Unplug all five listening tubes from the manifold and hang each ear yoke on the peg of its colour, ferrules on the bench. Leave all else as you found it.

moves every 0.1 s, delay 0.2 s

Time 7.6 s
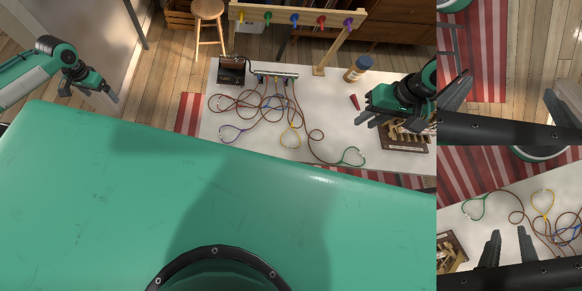C569 R605616315501600500403500526026e660576241 L389653363500600500403500526110e350584279 E515570

R500514498e500517503 L500513499e499515501
R500507499e500509503 L500506499
hold
R501501499
hold
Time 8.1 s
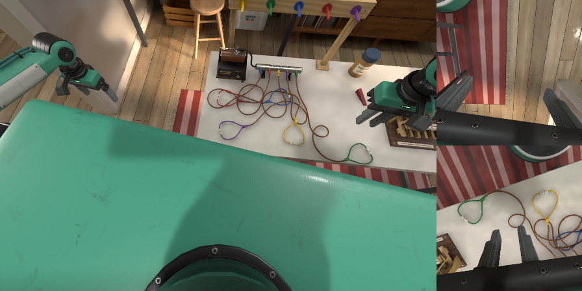C569 R604613314501600501403500526026e660576242 L388651363500600500403500526110e350585278 E515570

hold
E498498
E482484
E455462
E431441
E423434
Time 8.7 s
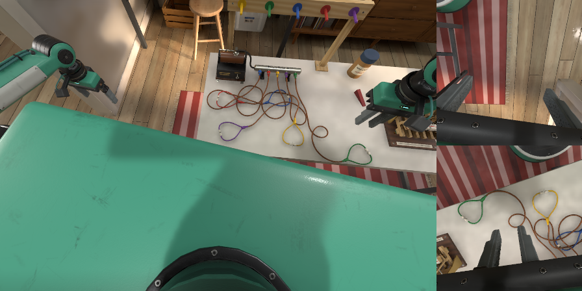C568 R603614316501600500403500524026e660576244 L387652361500600500403500524110e349585276 E514569

E438446
hold
hold
hold
hold
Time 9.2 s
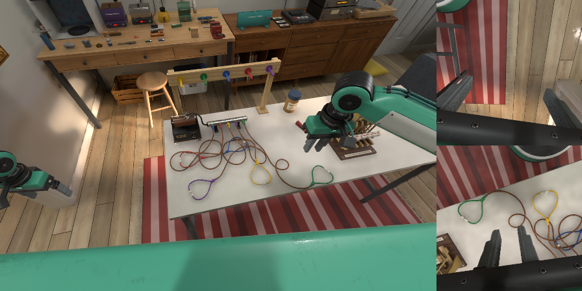C552 R574617339500600501400500492026e651580289 L355655313500600500400500492110e346588221 E495553

hold
hold
R499502500
R493506509501499500500
R485511521503498501500
R475517536505497501500
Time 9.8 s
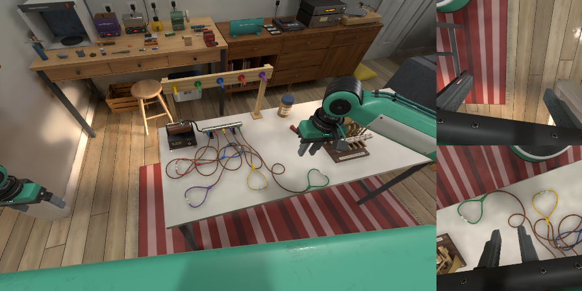C551 R572618341500600501400500490026e650580292 L353655310500600500400500490110e346588218 E494552

R467522546507496502500
R463524551507496502500
R463524552508496502500
R462524552508496501500 L501500499
R462524552508496501500
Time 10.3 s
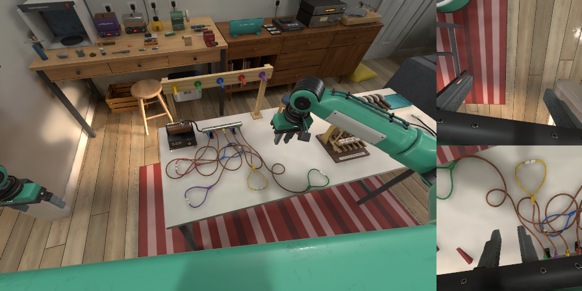C551 R557627362498600510401499484026e637590306 L353655310500600500400500490110e346588217 E494552

R463525552508496502500e460510529
R464526552508496502500
R467528546507497501500
R472530538505498501500
R480528527504499501500
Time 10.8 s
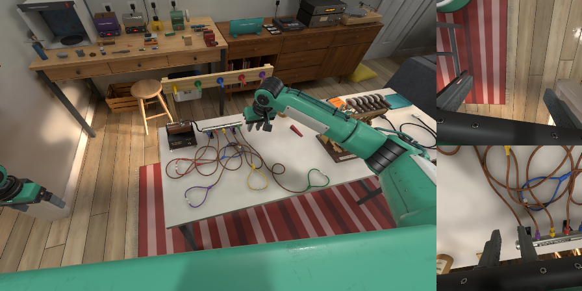C551 R537640390495598521403500477026e616598321 L353655310500600500400500490110e346588217 E494552

R487524518
R494514509
R499505503
hold
R501501499
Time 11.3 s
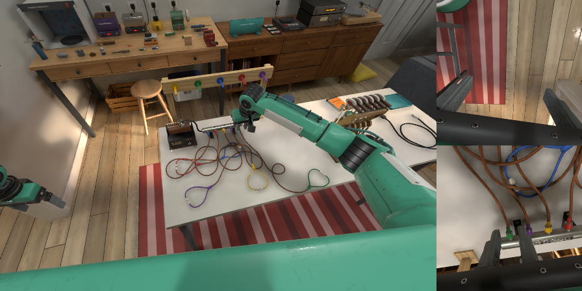C551 R529651401494597525403500476026e603603326 L354655310500600500400500490110e347588217 E494552

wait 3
R501500500
hold
R500501500500499500500
hold
R501500499500500500500
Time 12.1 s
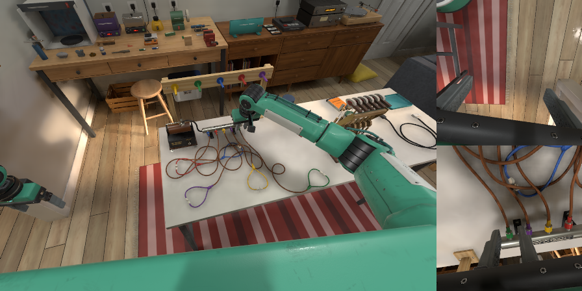C551 R529651401494597525403500475026e603603326 L353655310500600500400500490110e347588217 E494552

R502506502
R502516507
R501524508
R500525507
R500518504
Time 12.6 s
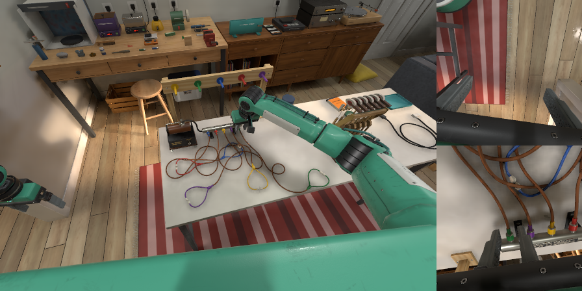C551 R529656403494597525403500475026e601604326 L353655310500600500400500490110e346588217 E494552

R501508502
hold
hold
hold
R501501499500500500474
hold
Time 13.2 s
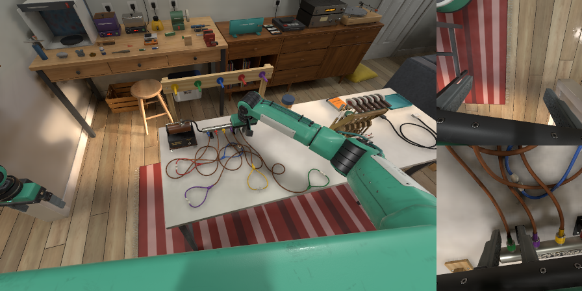C551 R529662405494597525403500475026e598606326 L353655310500600500400500490110e347588217 E494552

hold
hold
R501500496
R503500491
R504501485e511498496
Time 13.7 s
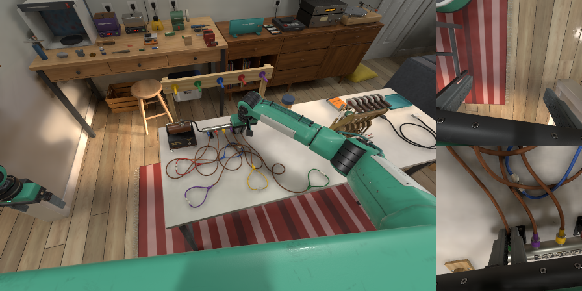C551 R529662405494597525403500475006e598606325 L353655310500600500400500490110e347588217 E494552

R505502481
R504508484497499499500
R503519492491500498500
R501523498488500497500
R501520500489500497500
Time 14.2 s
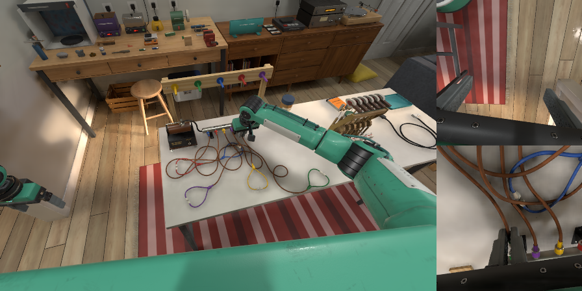C551 R530663399494597524403500475006e603607323 L353655310500600500400500490110e346588218 E494552

R501512499493500498500
hold
hold
hold
hold
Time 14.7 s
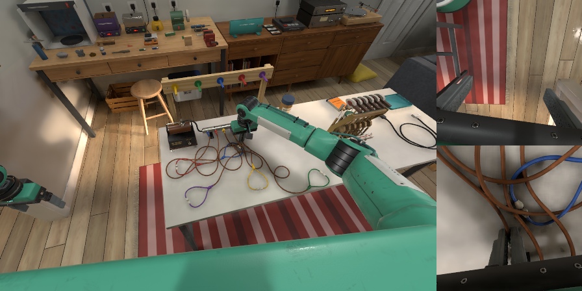C551 R530670398498600509403500475006e595608326 L354655310500600500400500490110e347588217 E494552

R501505498500500500520
hold
R504505499
hold
R506498500
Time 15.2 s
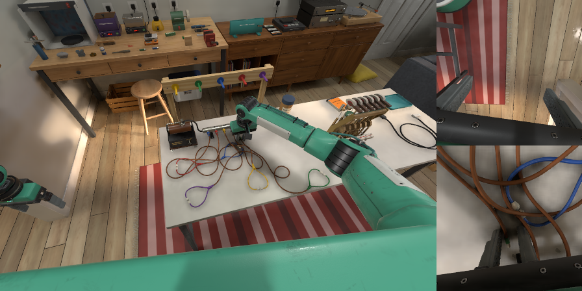C551 R530670398498600509403500474024e595608326 L354655310500600500400500490110e347588218 E494552

R506485500
R498469501502500501500
R489461501505500502500
R480470503509500502500
R474490506512500503500e493498504
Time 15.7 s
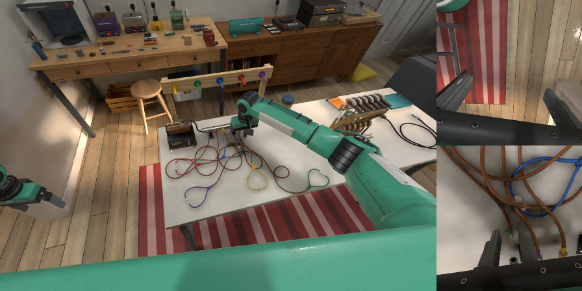C551 R529662398497599510403500475026e597606326 L353654310500600500400500490110e346588217 E494552

R476507508511500503500
R488516507
R497515504502500501500
hold
R501502499
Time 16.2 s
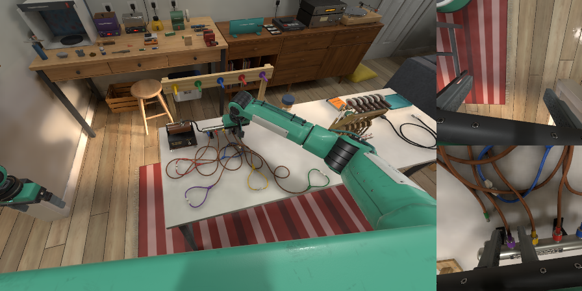C551 R520660402494597525403500475026e594606327 L354655310500600500400500490110e347588217 E494552

hold
R501501499
hold
R501501499500500500474
hold
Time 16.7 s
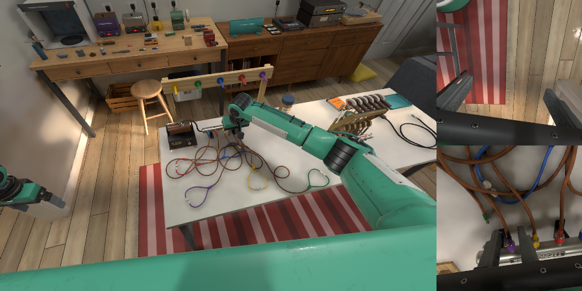C551 R520661402493597525403500475026e594607327 L354655310500600500400500490110e347588217 E494552

hold
hold
R501500496
R503500491
R505501485
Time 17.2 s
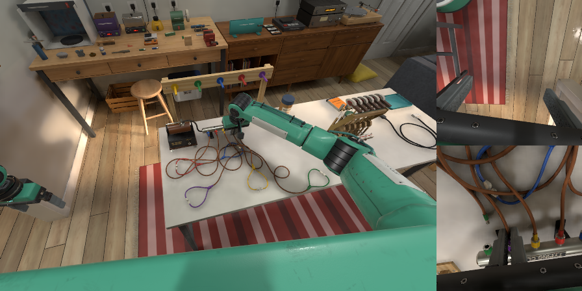C551 R520661402493597525403500475006e594607327 L353655310500600500400500490110e347588217 E494552

R508503481499500500500
R512509486496500499500
R515518496491500498500
R514521502489500497500
R508519502490500497500
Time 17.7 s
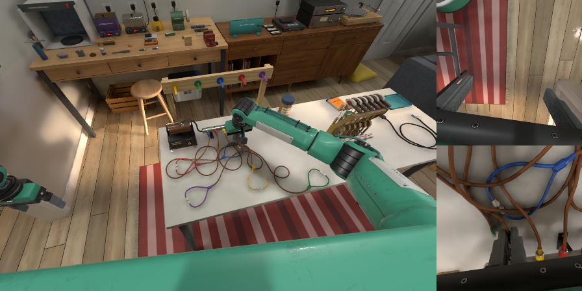C551 R523664396494597522403500475006e598608325 L353655310500600500400500490110e346588218 E494552

R504513500493500498500
R501506499
hold
hold
hold
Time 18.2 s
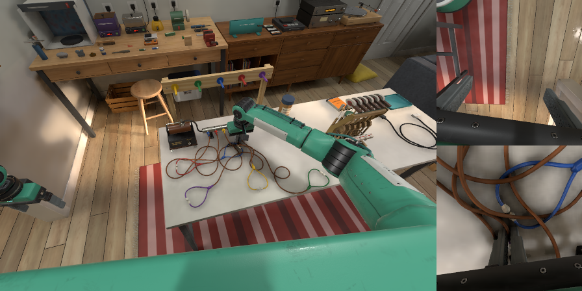C551 R526670397498600509403500475006e593608326 L354655310500600500400500490110e347588217 E494552

R501503498500500500520
hold
hold
hold
R504497500
R504487500
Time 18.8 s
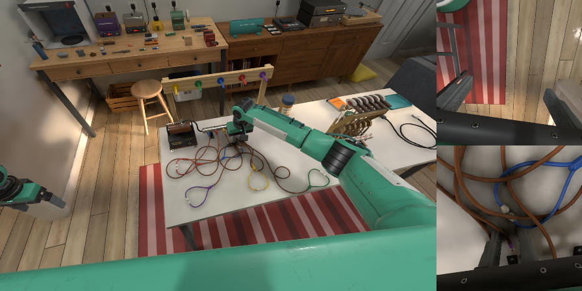C551 R526670396498600509403500475025e593608326 L354655310500600500400500490110e347588218 E494552

R500473500501500500500e505486507
R495463500502500500500
R484466500505500501500
R471481501509500503500
R466496503510500503500
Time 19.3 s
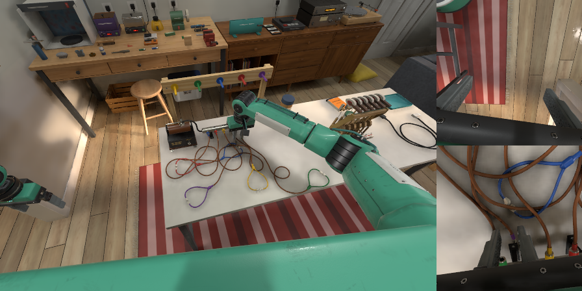C551 R525660397498599510403500475026e595604328 L353655310500600500400500490110e346588217 E494552

R470507504509500503500
R481514504507500502500
R492517504
R499514503
hold
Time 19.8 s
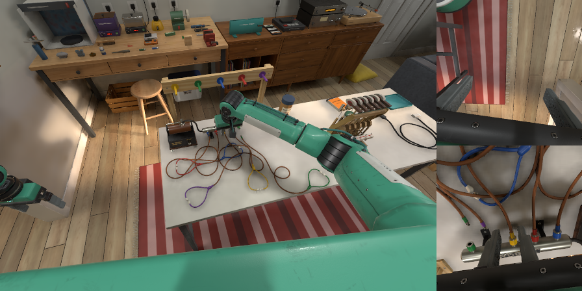C551 R511658398494597525403500475026e589607329 L354655310500600500400500490110e347588217 E494552

hold
hold
hold
hold
hold
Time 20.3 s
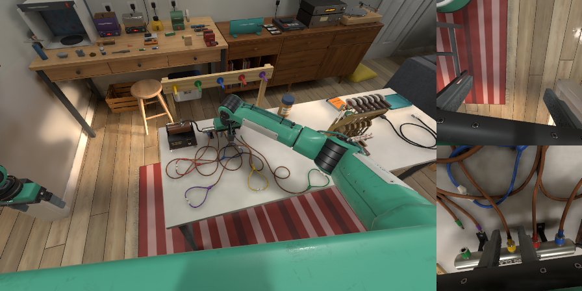C551 R511661399494597525403500475026e588608328 L354655310500600500400500490110e347588217 E494552

R501500499
hold
hold
R501500499500500500474
hold
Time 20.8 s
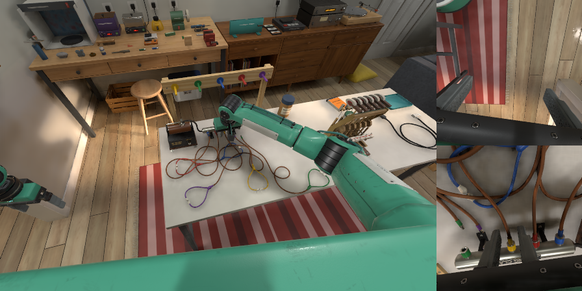C551 R511661399494597525403500475026e588608328 L354655310500600500400500490110e347588217 E494552

hold
hold
hold
R502501494
R503501488500499500500
R504502482499498500500
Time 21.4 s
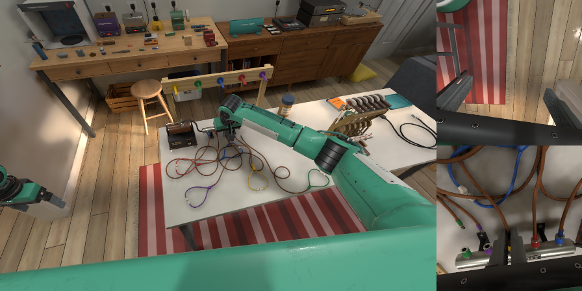C551 R511661399494597525403500475006e588608328 L354655310500600500400500490110e347588217 E494552

R503505480497495499500
R499514487494485498500e497496504
R494522494490478496500
R494521498490483496500
R497516498491492496500
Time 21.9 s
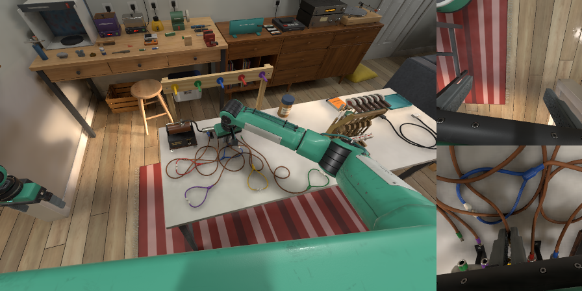C551 R511665393493598519408501461006e591609327 L353655310500600500400500490110e346588218 E494552

R501509498
hold
R502502499500500500500
hold
R501502499500500500520
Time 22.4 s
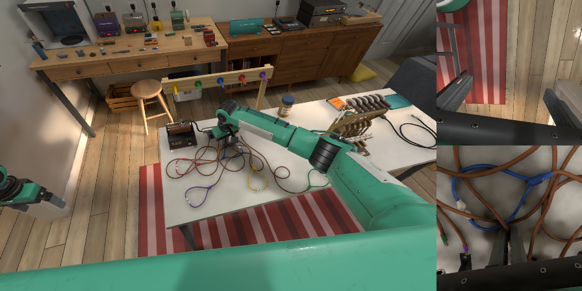C551 R509670392496600508413500450006e584608330 L354655310500600500400500490110e347588217 E494552

hold
hold
hold
R503500500
R503490500
R501476501501501500500
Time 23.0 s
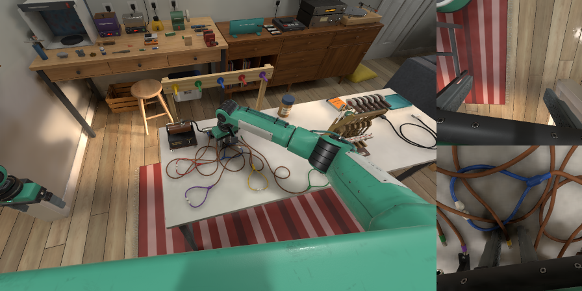C551 R509670392496600507414500450025e584608330 L354655310500600500400500490110e347588218 E494552

R495464502504506501500
R489463504507511503500
R483480507510516504500
R481500511511519505500
R487515509508513504500e489506499
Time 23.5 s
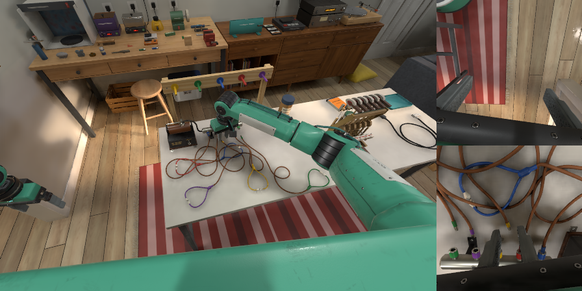C551 R507657393495599513410501457026e586604331 L354655310500600500400500490110e347588217 E494552

R495517506
R500511502
R501504500
hold
hold
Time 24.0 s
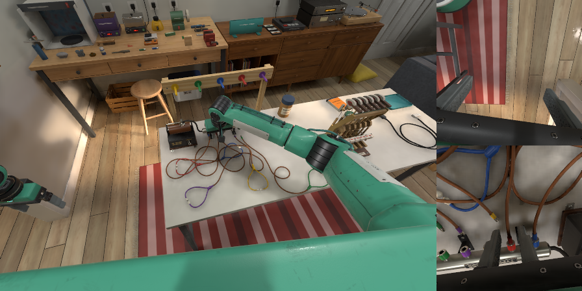C551 R502661397494597525403500474026e582607330 L354655310500600500400500490110e347588217 E494552

R500501499500500500474
hold
hold
R501500499
R501500498
